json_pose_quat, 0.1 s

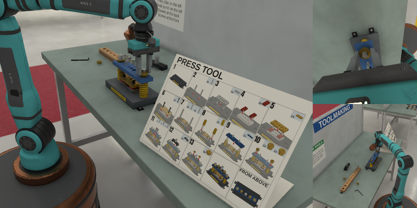R 263 -471 1010, 0 0 -100, -92 39 0, 32. Base. Camera -567 -1053 1418, 74 47 -48, 54 -84 3
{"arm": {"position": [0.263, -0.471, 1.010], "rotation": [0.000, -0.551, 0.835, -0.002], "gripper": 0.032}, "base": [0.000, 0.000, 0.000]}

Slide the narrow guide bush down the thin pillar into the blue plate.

{"arm": {"position": [0.262, -0.471, 1.008], "rotation": [0.000, -0.550, 0.835, -0.001], "gripper": 0.023}, "base": [0.000, 0.000, 0.001]}
